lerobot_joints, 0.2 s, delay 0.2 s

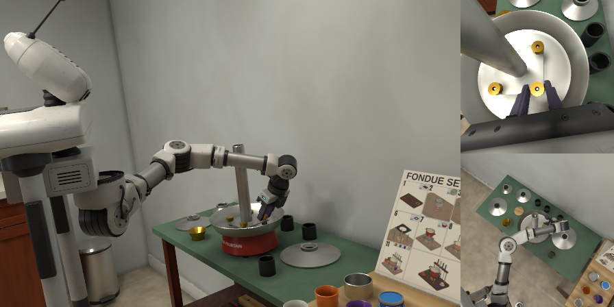R joints -54 104 109 76 93 102 -139, 757 293 119, -28 48 -83, 86 50 -1, 30. Torso joints 564. Base. Camera 323 -1210 652, 22 96 -19, 96 -24 -11
{"j1.pos": -53.6, "j2.pos": 104.3, "j3.pos": 108.8, "j4.pos": 76.4, "j5.pos": 93.1, "j6.pos": 101.6, "j7.pos": -138.7, "grip.pos": 27, "t1.pos": 563.6, "forward.pos": 0.0, "left.pos": 0.0, "turn_left.pos": 0.0}

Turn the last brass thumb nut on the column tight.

{"j1.pos": -54.3, "j2.pos": 104.3, "j3.pos": 109.0, "j4.pos": 76.2, "j5.pos": 93.4, "j6.pos": 101.1, "j7.pos": -137.9, "grip.pos": 27, "t1.pos": 563.6, "forward.pos": 0.0, "left.pos": 0.0, "turn_left.pos": 0.0}
